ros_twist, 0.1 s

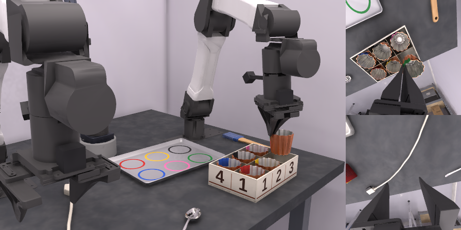R 398 -294 121, -3 -1 -100, -3 100 -1, 75. L 381 241 113, 7 7 -99, 53 84 10, 4. Camera 878 -463 386, -74 61 -27, 64 77 0

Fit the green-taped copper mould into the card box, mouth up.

right_twist: {linear: {x: 0.000, y: 0.000, z: 0.000}, angular: {x: 0.00, y: 0.00, z: 0.00}}
right_gripper: {position: 0.075}
left_twist: {linear: {x: 0.008, y: -0.002, z: -0.021}, angular: {x: -0.01, y: -0.04, z: -0.01}}
left_gripper: {position: 0.000}
